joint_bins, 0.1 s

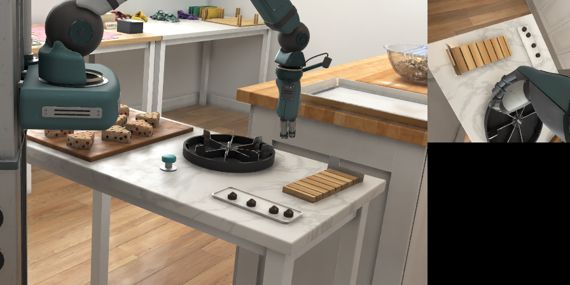R joints -14 42 95 43 131, 596 149 109, 27 53 -80, -37 -71 -60, 15, tips 15 31 125, 24 62 125, 7 61 125. Torso joints 670. Base. Camera 56 -1306 534, 22 93 -30, 98 -21 8

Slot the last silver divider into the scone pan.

132 136 112 136 142 40 128 128 128 128 128 128 128 128 128 128 128 128 128
